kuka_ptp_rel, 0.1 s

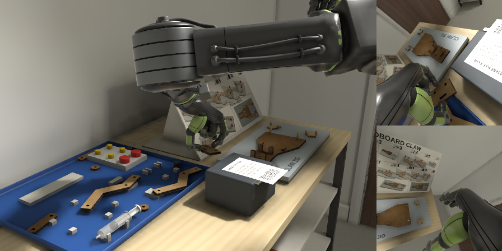R joints 113 8 -79 100 -102 101 -90, 422 62 361, 0 0 -100, 100 0 0, 96, tips 15 -12 123, 21 106 124, 4 106 125, -13 107 122, -28 104 102. L joints 56 83 -71 102 114 -57 -66, 386 372 72, 0 6 -100, -32 95 5, 19, tips 17 -23 107, 17 -69 108, 7 -45 64, -10 -42 58, -22 -41 52. Torso joints 417. Base. Camera -465 675 450, 90 -28 -33, -29 -96 0

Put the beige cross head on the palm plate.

R: PTP_REL {A1 0.15, A2 -0.03, A3 0.12, A4 -0.18, A5 0.13, A6 0.08, A7 -0.14}
L: PTP_REL {A1 4.33, A2 -2.00, A3 -4.33, A4 1.44, A5 -2.28, A6 2.66, A7 5.75}
L: GRIP(4.2)
SET_torso({t1 -1.6})
